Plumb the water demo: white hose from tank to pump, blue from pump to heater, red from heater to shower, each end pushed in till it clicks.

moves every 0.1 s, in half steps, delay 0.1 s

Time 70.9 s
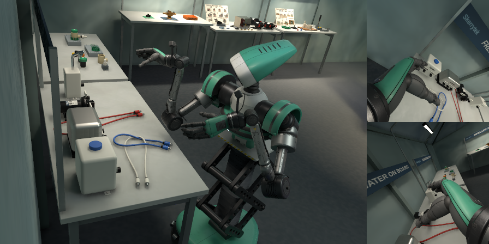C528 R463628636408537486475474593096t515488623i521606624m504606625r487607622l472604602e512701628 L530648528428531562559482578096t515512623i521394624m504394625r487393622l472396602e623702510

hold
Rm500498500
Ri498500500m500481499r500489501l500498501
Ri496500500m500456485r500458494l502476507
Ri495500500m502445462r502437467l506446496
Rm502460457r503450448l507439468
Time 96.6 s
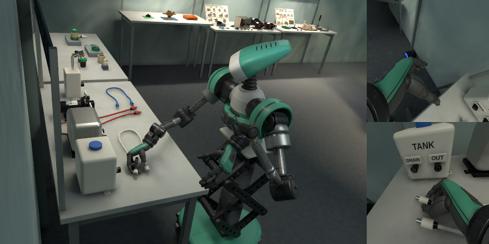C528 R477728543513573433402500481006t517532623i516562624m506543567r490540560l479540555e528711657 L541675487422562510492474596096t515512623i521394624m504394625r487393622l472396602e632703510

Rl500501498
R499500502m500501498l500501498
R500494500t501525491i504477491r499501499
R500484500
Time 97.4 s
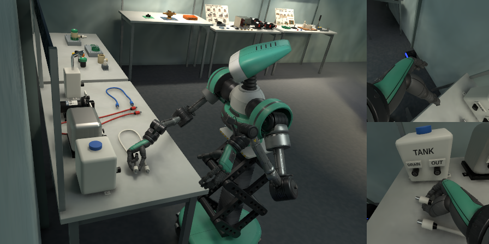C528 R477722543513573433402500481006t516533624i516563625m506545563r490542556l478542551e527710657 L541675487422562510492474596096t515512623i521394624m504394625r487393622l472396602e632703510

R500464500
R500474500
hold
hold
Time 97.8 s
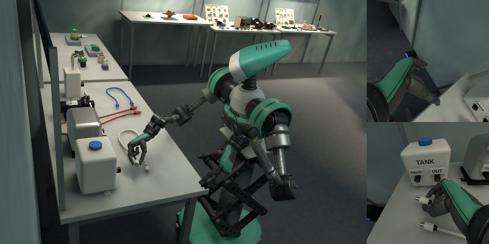C528 R477715543513573433402500481007t515533624i516563625m506545563r490543556l478542551e525708655 L541675487422562510492474596096t515512623i521394624m504394625r487393622l472396602e632703510

R500500500
hold
R501498503500502500500t502514496i502486496
R502494511501510498500t502516495i502484495
R505490521502520497500
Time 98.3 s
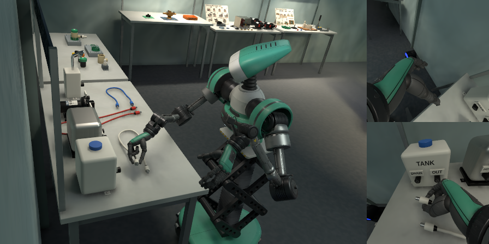C528 R477714543513573433402500481006t515533624i516563625m506545563r490543556l478542551e525708655 L541675487422562510492474596096t515512623i521394624m504394625r487393622l472396602e632703510

R507488525502528494500t502517494i503483494e506506499
R506488526501534491500t502519493i503482493e504504498
R505490525501536491500t502523491i504478491e496496499
R507490522500538490500t503526489i504475489e495492494
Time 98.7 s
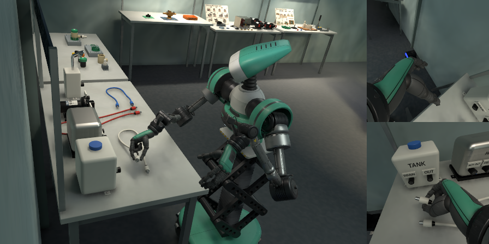C528 R478712549502573432400506503006t515533624i516562625m506545563r490543556l478542551e526709655 L541675487422562510492474596096t515512623i521394624m504394625r487393622l472396602e632703510

R505490521500538490500t503525490i504476490e495492489
R505490518498538492500t503518494i501482494e491488489
R505492518498538492500t504521492i500478491e493490485
R504492519497538491500t505525490i501475489e502496480
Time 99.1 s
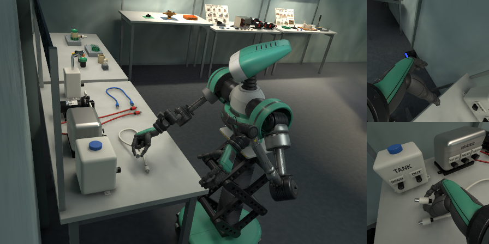C528 R479710552490573433404511527005t513534624i519562625m506545563r490543556l478542551e525708654 L541675487422562510492474596096t515512623i521394624m504394625r487393622l472396602e632703510

R504492519497538491500t504522492i501478491e509502477
R504492519496538492500t504516495i501483494
R504492519495538494500t504520493i503480493
R502494518495536494500t505524490i504476490
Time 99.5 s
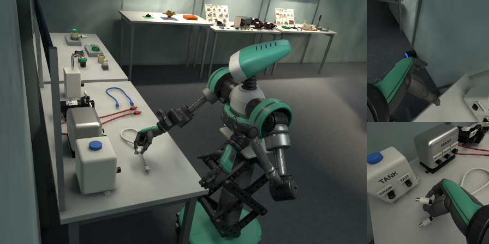C528 R479708557476572435416518552005t513533624i516562625m506545563r490543556l478542551e526708649 L541675487422562510492474596096t515512623i521394624m504394625r487393622l472396602e632703510

R501494520495536494500t504517494i503483494
R501492520495538494500
R500492522492538494500
R499490526492538494500e505496482
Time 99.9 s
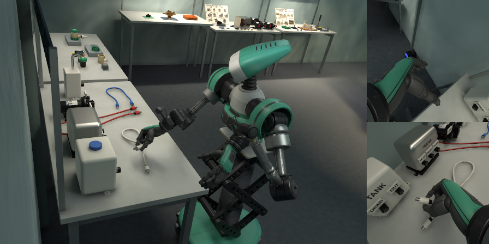C528 R479707561462571440434524571006t513533624i516562625m506545563r490543556l478542551e529708644 L541675487422562510492474596096t515512623i521394624m504394625r487393622l472396602e632703510

R494490540492536497500
R486484556492532502500t503518494i503481493
R471486577494520501500t503517494i503483494
R458486593497508501500
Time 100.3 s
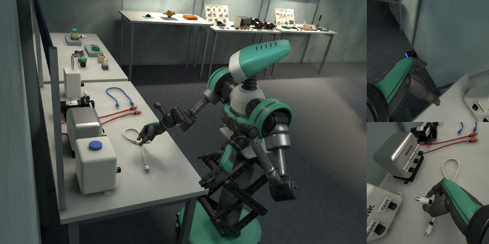C528 R477705569449568447454531584006t514533624i516562625m506545563r490543556l478542551e530708643 L541675487422562510492474596096t515512623i521394624m504394625r487393622l472396602e632703510

R450490601i502483494e483510574
R450492601500502500500e492510572
R450496601e499512568
R451498600500502500500e502508567
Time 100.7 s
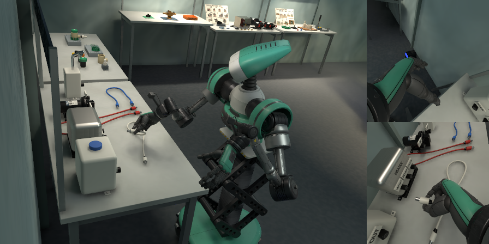C528 R467702590447567448458532585006t514533624i515562625m506545563r490543556l478542551e528711657 L541675487422562510492474596096t515512623i521394624m504394625r487393622l472396602e632703510

R452500601500504500500e501504569
R452498601e502500567
R451500602e505498567
R450500601501502498500e500488570
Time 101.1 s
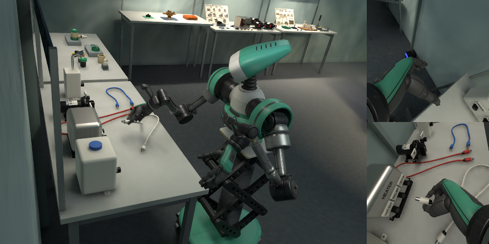C528 R456702611446567449459532586006t514533624i515562625m506545563r490543556l478542551e528712671 L541675487422562510492474596096t515512623i521394624m504394625r487393622l472396602e632703510

R450498601505502493500e495480567
R450498601505500489500e493476556
R451500600506496485500e491476548
R449504599507496483500e490474542
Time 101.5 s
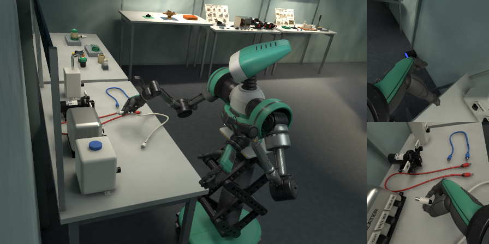C528 R446702632449571451461532586006t514533624i515562625m506545563r490543556l478542551e528709685 L541675487422562510492474596096t515512623i521394624m504394625r487393622l472396602e632703510

R447512597507498486500
R446522592505498489500t503518494i503481493
R440534566t503522492i504477491
R433538534t504526490i505474489
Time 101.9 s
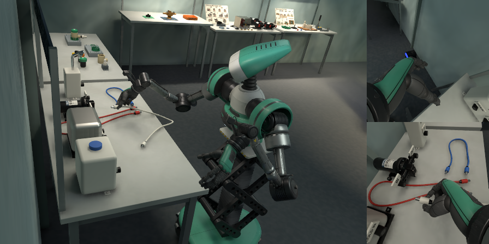C528 R435705653458578453462533587006t514533624i515562625m506545563r490543556l478542551e526704692 L541675487422562510492474596096t515512623i521394624m504394625r487393622l472396602e632703510

R438534506t505529488i506471487
R454526490t505533485i506468484
R475512487t505536482i507465481
R493504493t506536482
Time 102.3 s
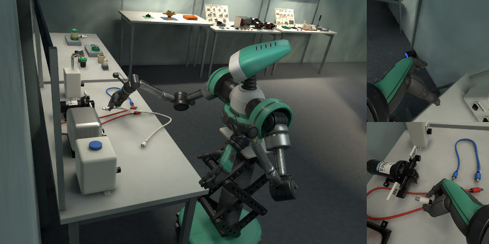C528 R423712656459578452462533586005t513534624i515562625m506545562r490543556l478542551e523702690 L541675487422562510492474596096t515512623i521394624m504394625r487393622l472396602e632703510

Rt506532485i506468484
Rt506525490i504475489m500500499
Rt505517494i503482493r499501499l500500499
Rt505516495i503483495
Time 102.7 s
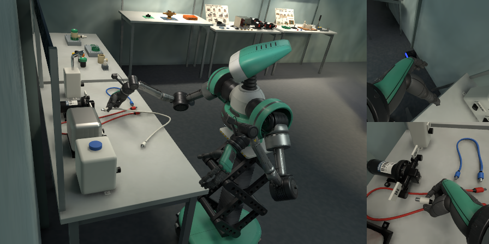C528 R422713656459578453462533587005t512534624i515562625m506545562r490543556l478542551e523702689 L541675487422562510492474596096t515512623i521394624m504394625r487393622l472396602e632703510

Ri503483494
Rt503517494m500500501l500500501
hold
R500498500
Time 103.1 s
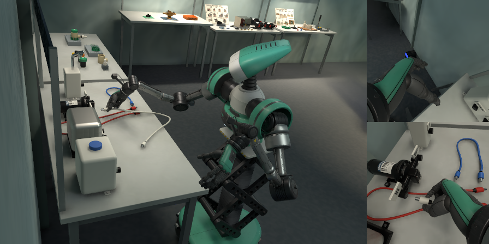C528 R422713656459578453462532587006t514533624i516562625m506545562r489544555l478542550e523702689 L541675487422562510492474596096t515512623i521394624m504394625r487393622l472396602e632703510

R492498497501502498500
R486500493502506497500
R481500489502508494500
R478498490503508492500i502484494r500500501
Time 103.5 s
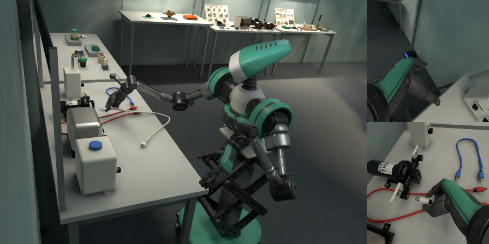C528 R420713655459579455465532588006t514533624i516562625m506545562r489544555l477542551e521701687 L541675487422562510492474596096t515512623i521394624m504394625r487393622l472396602e632703510

R480496491503506495500
R482498490502504497500
R483500493
R483500493
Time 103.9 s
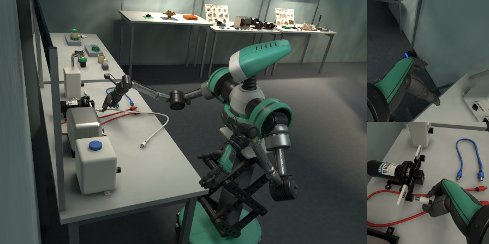C528 R416713653460581458470532590006t514533624i515562625m506545562r489544556l477542551e517697681 L541675487422562510492474596096t515512623i521394624m504394625r487393622l472396602e632703510

R487498491502500501500
R488496489503500502500
R489496488507500505500
R490496483508500506500t504520493i504479492
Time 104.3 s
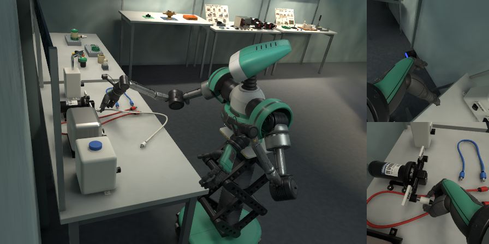C528 R413713651460582459470530590005t513533624i515563625m506545562r489544556l477542551e515695678 L541675487422562510492474596096t515512623i521394624m504394625r487393622l472396602e632703510

R488496479513500509500t505523491i505475490
R487498476521500512500t505526489i505471487
R491498474529498515500t506529487i507468484
R489500473532498517500t507531486i507464482e495496489
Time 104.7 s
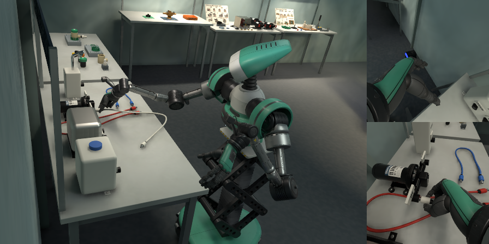C528 R412713650454584470470517594004t512536623i515564625m506545562r489544556l477542551e514695676 L541674488422562510492475596096t515512623i521394624m504394625r487393622l472396602e632703510

R488502472534498518500t507531485i508461479
R487502474534498518500t508531484i508462481
R487504474535496517500t508531484
R485504475532496517500
